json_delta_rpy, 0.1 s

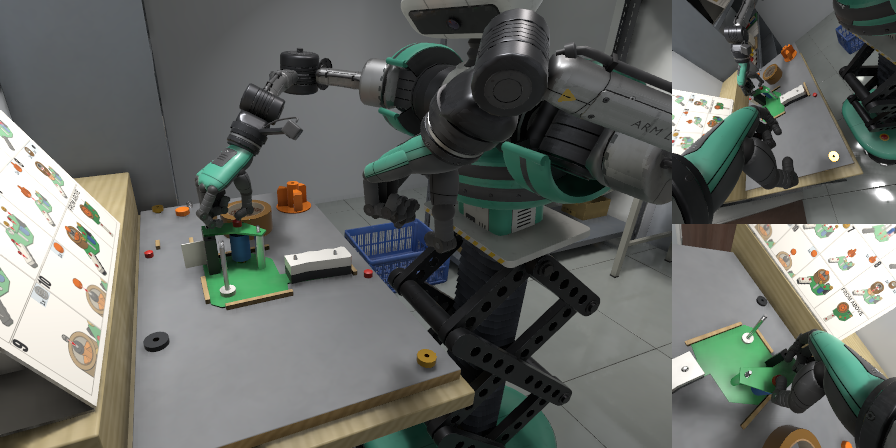R 511 -81 101, 1 0 -100, 91 42 1, 13, tips 17 27 106, 17 67 107, 7 43 74, -10 40 66, -21 39 59. L 351 270 212, 1 0 -100, -17 99 0, 24, tips 16 -20 106, 16 -74 108, 6 -43 74, -10 -40 66, -22 -39 60. Base. Camera 587 643 440, -33 -84 -43, -93 36 -1

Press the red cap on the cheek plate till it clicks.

{"right": {"position": {"x": -0.2, "y": 0.0, "z": -2.6}, "grip": 0.13}}
